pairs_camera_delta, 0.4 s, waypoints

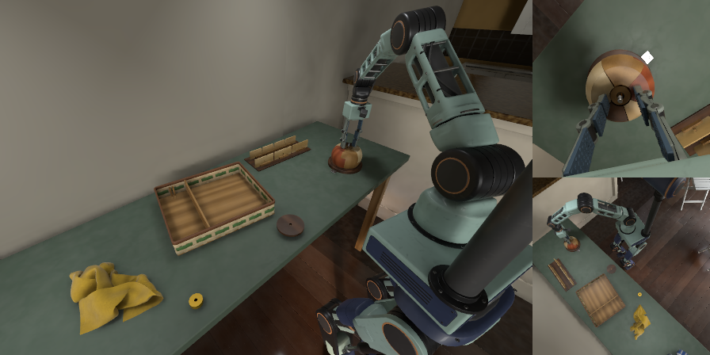R 378 -159 1088, -1 82 57, -97 13 -20, 46. Base. Camera 643, -1 -80 -60

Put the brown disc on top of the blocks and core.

position x=+0 y=-24 z=-18 | base forward=+0 left=+0 turn_left=+0.0
